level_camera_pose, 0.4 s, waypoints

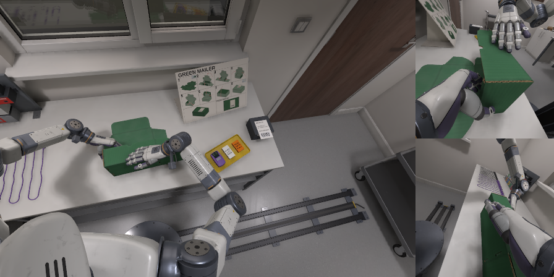R -149 919 286, -14 96 -25, -99 -12 6, 29, tips 55 104 74, 27 143 97, 4 153 103, -17 145 97, -40 123 85. L -339 987 342, 31 70 -64, -90 0 -44, 51, tips 15 -13 125, 21 -79 126, 4 -80 125, -13 -80 121, -27 -82 109. Base. Camera 1793, 11 89 43, 99 -12 0
R463730322486596475401488506029t500500500i500500500m500500500r500500500l500500500 L415747336531570436410500456051t500500500i500500500m500500500r500500500l500500500 B500500500

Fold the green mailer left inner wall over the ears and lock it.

R464733321493596471400495508027t501500500m496496505r494485513 L415747333526566430406502467047t500499500i501501500m500506500r500506500l500505500
